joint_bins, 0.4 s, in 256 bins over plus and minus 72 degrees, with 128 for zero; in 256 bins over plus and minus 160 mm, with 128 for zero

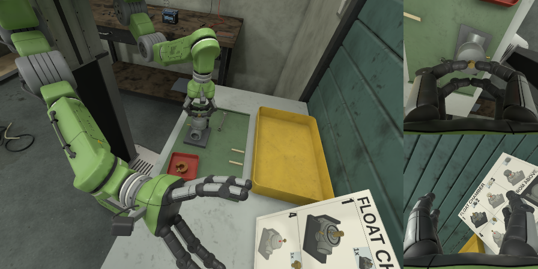R joints 25 -32 92 25 123 -31 37, 671 -357 293, 99 -1 11, 9 -59 -80, 126, tips 18 -74 147, 18 74 147, -18 74 147, -18 -74 147. L joints -23 -17 61 72 111 158 162, 435 51 118, 0 0 -100, -88 -47 0, 11, tips 18 14 130, 18 -13 131, -18 -7 131, -18 7 131. Torso joints 738. Base. Camera 657 -460 591, -26 64 -72, 90 43 7

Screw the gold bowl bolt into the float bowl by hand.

128 128 128 128 128 128 128 255 128 128 128 128 128 128 128 128 128 128 128 128 129 127 137 115 139 116 69 0 128 124 127 128 135 126 128 130 125 128 126 126 128 128 128 128
